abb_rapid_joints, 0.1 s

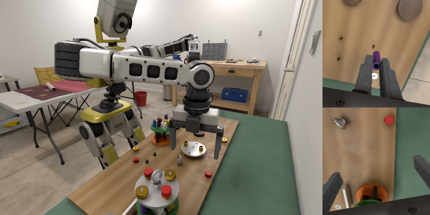R joints 99 30 -106 67 -78 82 -66, 558 -205 144, 0 0 -100, 98 20 0, 110. L joints 111 48 -115 119 -82 76 -21, 382 183 145, 1 0 -100, -100 -4 -1, 12. Torso joints 376. Base. Camera 704 -578 424, -52 77 -36, 83 55 -2
T_ROB_R: MoveAbsJ [99.2,30.1,-106.4,67.5,-78.0,82.3,-66.4], vmax, fine, tool0;
T_ROB_R: g_MoveTo 110.0;
T_ROB_L: MoveAbsJ [111.4,48.1,-114.6,118.6,-81.6,76.0,-21.4], vmax, fine, tool0;
T_ROB_L: g_MoveTo 11.8;
Set_torso [376.2];
Set_base [0.0,0.0,0.0];

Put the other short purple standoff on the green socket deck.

T_ROB_L: MoveAbsJ [113.0,40.5,-110.1,117.5,-76.7,78.1,-15.2], vmax, fine, tool0;
T_ROB_L: g_MoveTo 0.0;
